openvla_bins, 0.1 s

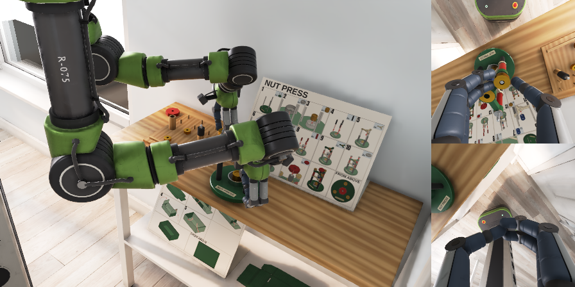R 79 133 894, -6 83 55, 26 55 -80, 0, tips 0 -4 128, 12 4 130, -12 5 130. L 20 -39 1109, -7 83 55, -41 -52 75, 27, tips 0 23 145, 12 -21 146, -12 -21 146. Base. Camera 770, 7 -84 -55

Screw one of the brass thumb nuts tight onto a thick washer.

128 128 128 128 128 128 0 128 128 128 128 128 128 128 128 128 128 128 128 128 130 129 40 128 126 128 128 129 128 128 130 128 128 128 128
